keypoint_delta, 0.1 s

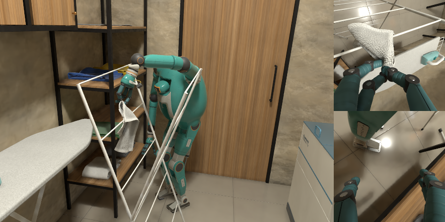R -132 1150 2254, -6 92 -38, -70 -31 -64, 126, tips 0 -75 146, 12 74 147, -12 74 147. L -232 385 1319, -37 88 -29, -42 -44 -80, 0, tips 0 -8 139, 12 -21 144, -12 7 142. Camera 1522, 1 31 95, 100 -3 0

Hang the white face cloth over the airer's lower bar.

R500500500t500500500i500500500m500500500 L483515499467486513465487513t500482487i500518494m500516489
